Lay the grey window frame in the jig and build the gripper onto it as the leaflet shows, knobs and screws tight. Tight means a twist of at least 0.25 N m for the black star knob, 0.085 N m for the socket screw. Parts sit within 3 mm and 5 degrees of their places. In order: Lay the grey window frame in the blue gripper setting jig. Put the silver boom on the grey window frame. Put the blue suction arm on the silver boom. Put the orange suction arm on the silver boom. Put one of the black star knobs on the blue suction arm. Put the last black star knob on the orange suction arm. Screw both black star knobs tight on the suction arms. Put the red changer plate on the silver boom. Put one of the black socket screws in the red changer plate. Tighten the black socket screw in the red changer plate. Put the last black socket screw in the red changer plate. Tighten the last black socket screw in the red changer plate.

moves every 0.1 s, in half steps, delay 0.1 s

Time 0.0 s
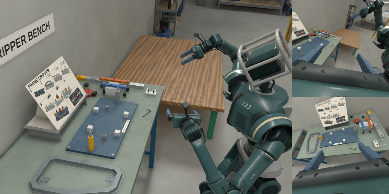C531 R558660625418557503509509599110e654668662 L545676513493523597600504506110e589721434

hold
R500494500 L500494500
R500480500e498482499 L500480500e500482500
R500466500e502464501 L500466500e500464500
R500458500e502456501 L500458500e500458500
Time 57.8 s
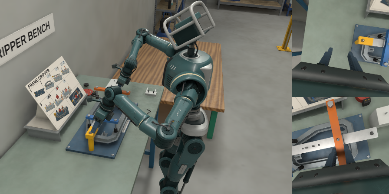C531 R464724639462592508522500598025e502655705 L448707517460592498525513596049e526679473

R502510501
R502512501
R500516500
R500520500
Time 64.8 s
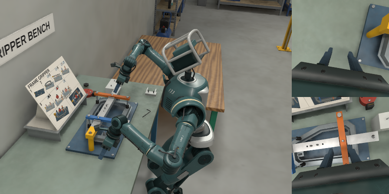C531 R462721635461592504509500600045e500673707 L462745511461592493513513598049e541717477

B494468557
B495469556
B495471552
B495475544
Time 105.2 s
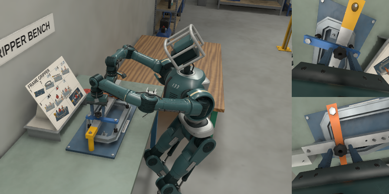C531 R456729641500600500501500400050e477688712 L442729577500600500400500505049e509685546

R500500500498398499500 L500498500500466500500
R500500500500404500500 L500498500500470500500
R501500498500440500500 L500500500500482500500
R500500500500480500500 L500500500500494500500
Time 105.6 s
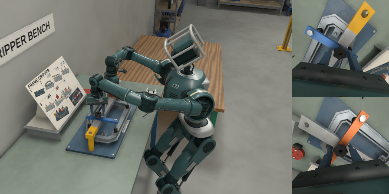C531 R456729641500600500567500426050e477690712 L442729577500600500402500481049e509685546

L500500500
R500500500500500500460 L500500500500500500460
R500500500500500500460 L500500500500500500460
R500500500500500500460 L500500500500500500460
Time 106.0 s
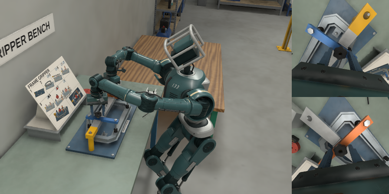C531 R456729641500600500570500428043e477690712 L442729577500600500402500480042e509685546

R500500500500502500460 L498500499500500500460
hold
R500500500500500500500
hold
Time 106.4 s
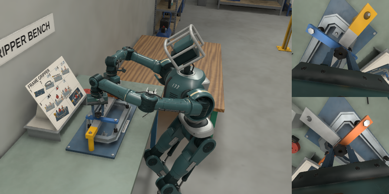C531 R456729641500600500570500428038e477690712 L443729577500600500402501480038e509685546

hold
R500500500500544500500e502492501 L498500499500542500500
R500500500502586501500 L498500499500582500500
R500500500502602501500 L498500499500598500500
R500500500502602501500e504486501 L498500499501600498500
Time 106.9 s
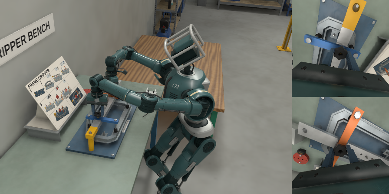C531 R456729641500600500525500403038e477688712 L443729577500600500404500528038e509686545

R500500500502602501500 L498500501501600498500
R500500500502604501500 L496500501501598498500
R500500500502602501500 L496500501499598498500
R500500500502602501500e502486499 L496500501498600499500
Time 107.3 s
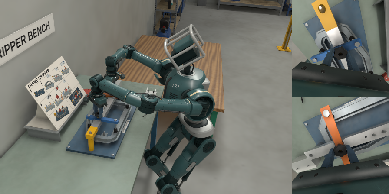C531 R456729641500600500449499414038e478686712 L443729577500600501448500585038e509687545

R500500500502604499500 L496500501500600500500
R500500500501602498500 L496500501500598500500
R500500500500602500500 L495500503498600499500
R500500500500604500500e504486499 L495500503500600500500
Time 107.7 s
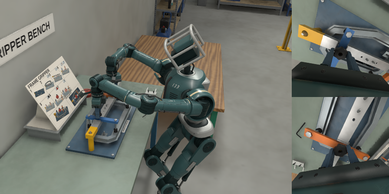C531 R456729641499600500403499474038e479684712 L443729577501600501520499598038e509687545

R500500500501604498500 L495500503500600500500
R500500500501602498500 L495500503500600500500
R500500500500602500500 L494500505500600500500
R500500500500604500500e506482500 L496500505500600500500
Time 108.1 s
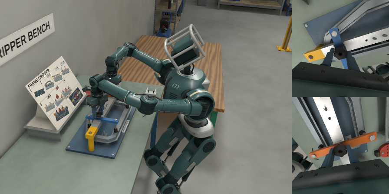C531 R456729641500600500413500550038e479682712 L443729577501600500581499559038e509688546

R498500499500604500500 L496500505502600501500
R498500499500602500500 L496500505502600499500
R498500499500602500500 L496500505501600498500
R498502499500604500500 L498500506501600498500
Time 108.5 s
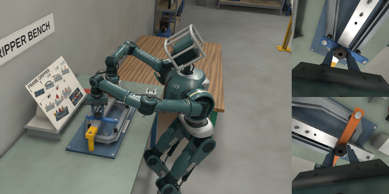C531 R456729641500600500474500597038e480679712 L443730576500600500599500488038e509688545

R498502499500604500500e507482498 L498500506501600498500
R498502501502602501500 L498500506501598496500
R498502501502602501500 L498500506501600496500
R498500501502604501500 L499500504499600498500
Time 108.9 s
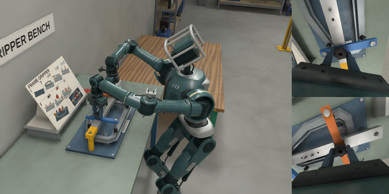C531 R456729641500600500559500581038e482676712 L442730577500600501557501418038e509689545

R499500502502602501500 L499500504499600498500
R499500502502602501500e507482498 L499500504499600498500
R499500502502604501500 L499500504499600498500
R499500502502596501500 L499500502499592498500
